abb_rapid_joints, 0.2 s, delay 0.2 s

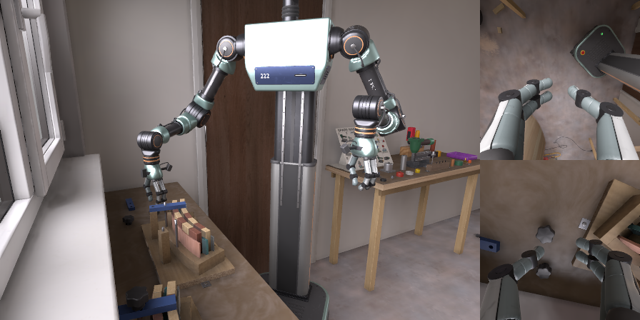R joints -5 32 87 33 -82 -71, 386 -433 885, 0 1 -100, 35 94 1, 48, tips 0 -33 146, 12 32 147, -12 32 147. L joints -19 27 131 27 -108 59, 305 298 1018, 0 0 -100, -75 -66 1, 23, tips 0 21 145, 12 -19 146, -12 -19 146. Torso joints 911. Base. Camera 1266 289 1320, -90 -37 -25, -38 93 -1
T_ROB_R: MoveAbsJ [-5.2,32.2,86.9,32.7,-81.9,-71.2], vmax, fine, tool0;
T_ROB_R: g_MoveTo 48.5;
T_ROB_R: Set_thumb [0.0,-33.2,145.6];
T_ROB_R: Set_index [11.5,32.4,146.7];
T_ROB_R: Set_middle [-11.5,32.4,146.7];
T_ROB_L: MoveAbsJ [-18.6,26.7,130.7,27.0,-108.1,59.5], vmax, fine, tool0;
T_ROB_L: g_MoveTo 23.3;
T_ROB_L: Set_thumb [0.0,21.0,145.2];
T_ROB_L: Set_index [11.5,-19.5,146.4];
T_ROB_L: Set_middle [-11.5,-19.5,146.4];
Set_torso [911.4];
Set_base [0.0,0.0,0.0];

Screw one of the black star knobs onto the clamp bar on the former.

T_ROB_R: MoveAbsJ [-7.2,33.9,82.7,34.3,-76.5,-78.6], vmax, fine, tool0;
T_ROB_R: Set_thumb [0.0,-32.9,145.7];
T_ROB_R: Set_index [11.5,32.6,146.2];
T_ROB_R: Set_middle [-11.5,32.5,146.2];
T_ROB_L: MoveAbsJ [-18.5,26.8,130.6,27.0,-108.1,59.5], vmax, fine, tool0;
T_ROB_L: g_MoveTo 24.2;
T_ROB_L: Set_thumb [0.0,21.8,145.2];
T_ROB_L: Set_index [11.5,-19.4,146.3];
T_ROB_L: Set_middle [-11.5,-19.4,146.3];
Set_base [0.0,-0.1,0.0];
